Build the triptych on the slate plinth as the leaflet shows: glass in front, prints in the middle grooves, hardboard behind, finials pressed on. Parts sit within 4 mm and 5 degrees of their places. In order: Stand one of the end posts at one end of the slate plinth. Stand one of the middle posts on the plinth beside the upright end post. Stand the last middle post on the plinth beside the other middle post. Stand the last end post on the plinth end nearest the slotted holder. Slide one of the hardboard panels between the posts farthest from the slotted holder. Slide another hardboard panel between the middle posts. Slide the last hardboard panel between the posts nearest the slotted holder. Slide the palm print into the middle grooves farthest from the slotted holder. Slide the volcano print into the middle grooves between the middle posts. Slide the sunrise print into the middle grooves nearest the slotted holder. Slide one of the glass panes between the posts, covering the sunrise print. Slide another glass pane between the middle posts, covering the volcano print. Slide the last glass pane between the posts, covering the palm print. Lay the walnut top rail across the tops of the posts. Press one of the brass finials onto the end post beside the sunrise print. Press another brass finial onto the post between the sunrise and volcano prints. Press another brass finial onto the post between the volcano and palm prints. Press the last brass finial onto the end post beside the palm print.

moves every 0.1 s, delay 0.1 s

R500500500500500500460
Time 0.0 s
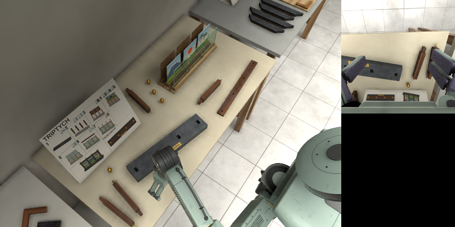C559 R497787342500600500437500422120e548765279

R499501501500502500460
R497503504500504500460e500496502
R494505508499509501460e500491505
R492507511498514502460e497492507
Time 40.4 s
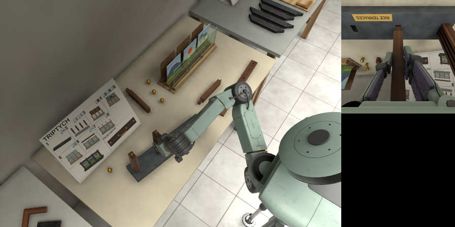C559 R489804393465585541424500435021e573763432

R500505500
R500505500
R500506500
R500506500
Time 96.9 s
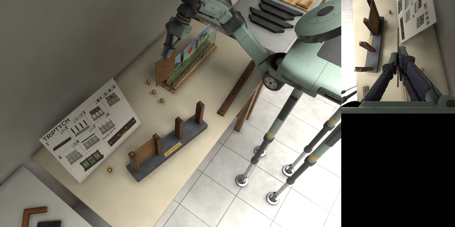C559 R498738466459582460430499571002e574750531

R505502444e480501470
R504503444499502500500e481502467
R503503444499502500500e484499466
R502503443499503501500e485499462
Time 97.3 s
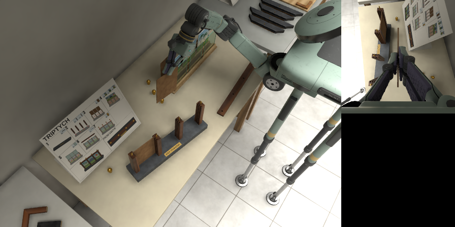C559 R500739443457582461432499573002e566751519

R502503445e485501460
R501506450500502501500e489502464
R500508456499502501500e492500470
R500511472
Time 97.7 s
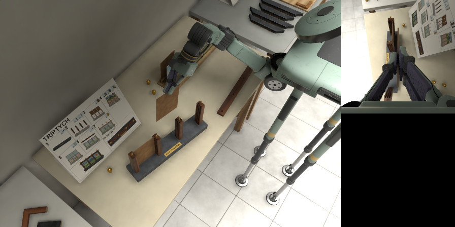C559 R500741420456581462434499576002e561751502

R499513486
R499512496
R500509500
hold
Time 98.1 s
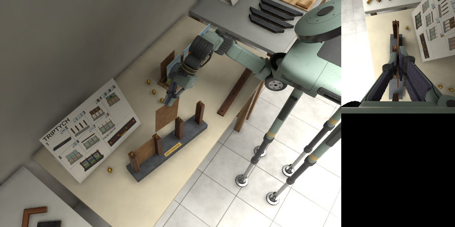C559 R500746412454580462435499576002e559753499

R500501500
hold
hold
hold
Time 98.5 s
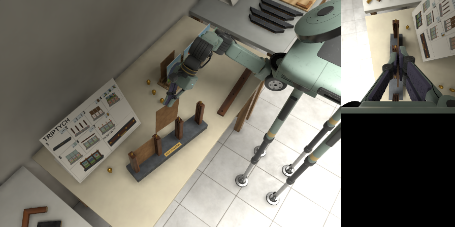C559 R500747412454581462435499576002e558753499

R500502500
R499505499500500499500
R499506499
R500506499
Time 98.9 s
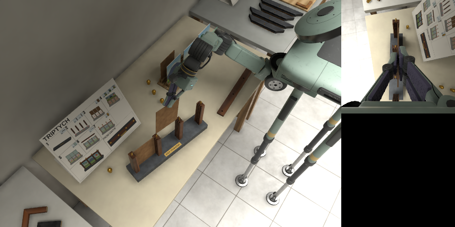C559 R500748411455581462435500576002e558754500

R501505501
R502503502
R502503502
R501504501
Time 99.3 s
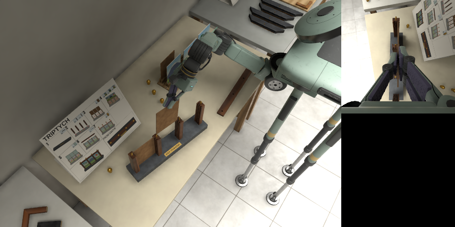C559 R501750412455581462435500576002e558755501

R500505500
R500506500
R500505500
hold
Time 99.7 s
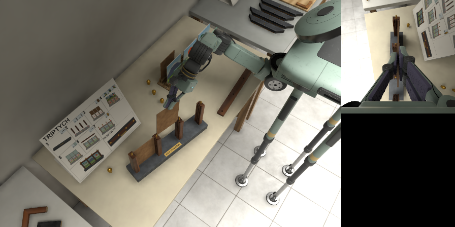C559 R501752412455581462435500576002e558756502

hold
hold
R498505498501500499500
R497513497502500498500
R495524496503500497500
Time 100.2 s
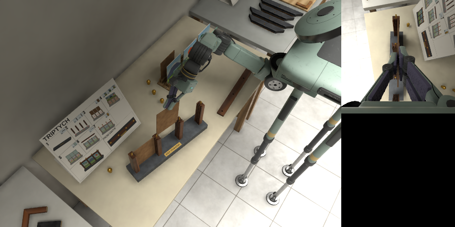C559 R500753412455581462435500576002e557756502

R496533496502500497500
R497538497
R499540499
R500541501e493523513
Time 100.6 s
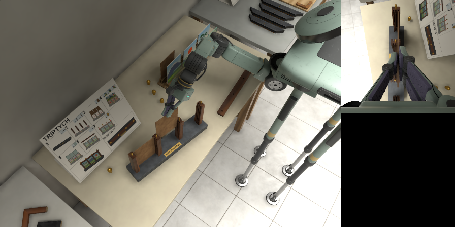C559 R499765410458584465435500576002e555761502

R500542501e493525512
R500538500e495522511
R500534500501500500500e497517509
R501525500e498512506
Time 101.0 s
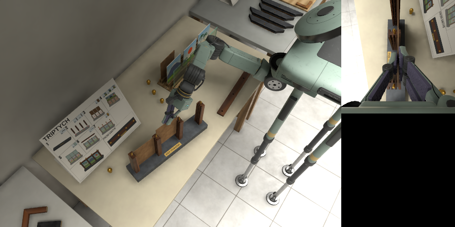C559 R499782410458584465435500576002e552771508

R500518500
R500510500
R500506500
hold
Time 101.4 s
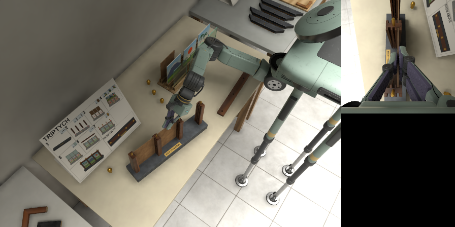C559 R499790410458584465435499576002e552775510

hold
hold
R500500500500500499510
R500500500500500499507
R500500500500500500500
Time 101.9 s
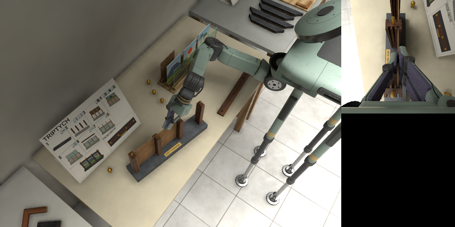C559 R499791410458584465435500576002e552775510

hold
hold
hold
R500497500
R500492500
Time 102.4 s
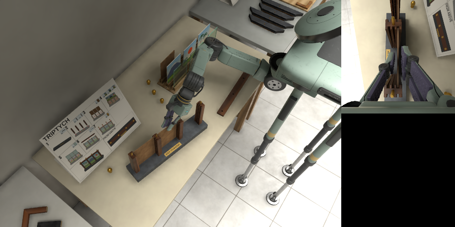C559 R499791410458584465435500576013e552775510

R500484504
R498476511
R496472523500499499507
R495473535501498499500
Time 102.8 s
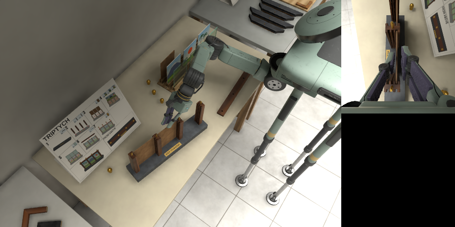C559 R498785412458584465435500576013e553772510

R495476544501497499500
R495479549501497499500
R496484550501497499500e511502526
R496487552501497499500e511504526
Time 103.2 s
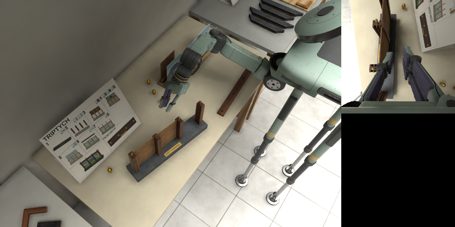C559 R497775429461585464433500574020e557769519

R497490552501497499500e512505526
R498492554501497499500e514506528
R499497553502497499500
R500501553502497498500
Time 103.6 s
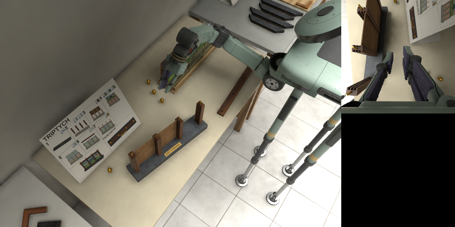C559 R496770450463585464429500571020e562772530

R501504553
R501507554501498498500
R501509553501497499500e520507526
R502512552502497499500e523504526
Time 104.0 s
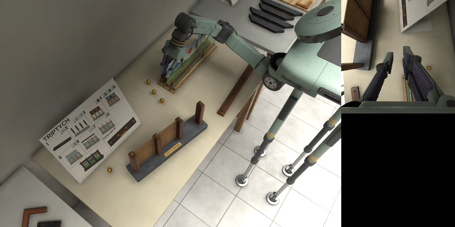C559 R496771472466587464427500568020e569775541

R503515551501497499500e521508524
R503517552501497498500
R502519552501497498500e522508521
R503520550502497499500e524504520
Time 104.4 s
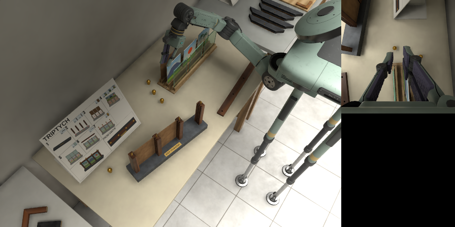C559 R497777494469588463424500565020e578779551

R503521548502497499500e523507518
R503523547501498499500e517512515
R502520539501498499500e513512511
R502515528e508509507
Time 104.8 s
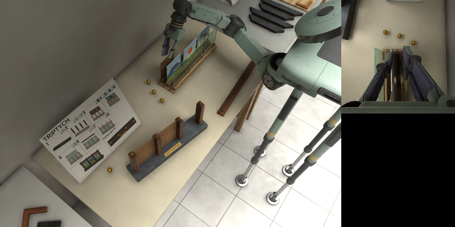C559 R498786514472589464421500562020e586783559

R501508517501499499500
R500503507
hold
hold
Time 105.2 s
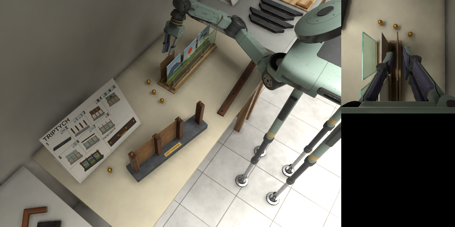C559 R499790522473589464420501560020e589785561

R500500500
R500503500
R500507500500500501500
R500512500
